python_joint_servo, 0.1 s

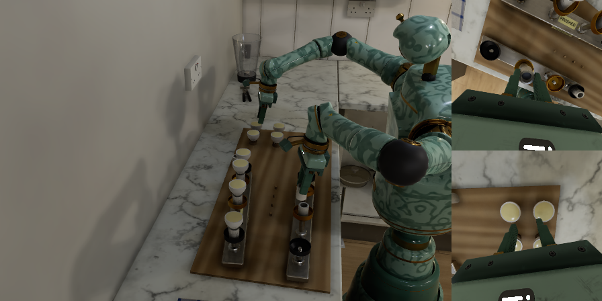R joints 113 45 -121 82 123 -76 42, 577 -315 1016, 17 4 -99, 20 -98 -1, 40. L joints 141 61 -126 131 127 -93 106, 382 268 1108, 16 3 -99, 24 -97 1, 28. Torso joints 360. Base. Camera 373 1304 1821, 18 -84 -51, -98 -20 -1
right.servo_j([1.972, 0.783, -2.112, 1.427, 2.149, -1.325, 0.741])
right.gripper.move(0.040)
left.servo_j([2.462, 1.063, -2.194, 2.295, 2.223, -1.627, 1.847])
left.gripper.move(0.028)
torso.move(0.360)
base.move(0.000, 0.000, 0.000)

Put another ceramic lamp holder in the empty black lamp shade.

right.servo_j([1.973, 0.783, -2.112, 1.428, 2.148, -1.325, 0.742])
left.servo_j([2.438, 1.239, -2.151, 2.279, 2.247, -1.815, 1.927])
left.gripper.move(0.000)
